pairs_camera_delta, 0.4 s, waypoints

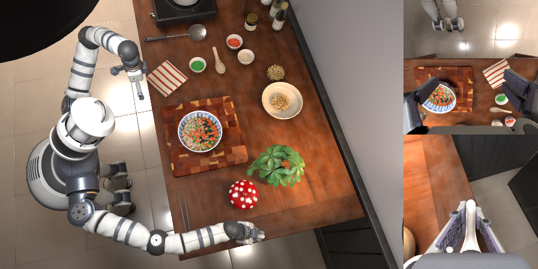R 238 430 1282, 56 35 75, -11 93 -35, 16. L -253 -202 1233, -2 35 94, -22 -92 33, 120. Camera 1382, 2 -35 -94

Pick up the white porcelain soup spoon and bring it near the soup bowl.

R: position x=-15 y=-50 z=-49 rotation rx=+0.1 ry=-1.4 rz=-4.2 grip=-16 | L: position x=+0 y=+0 z=+0
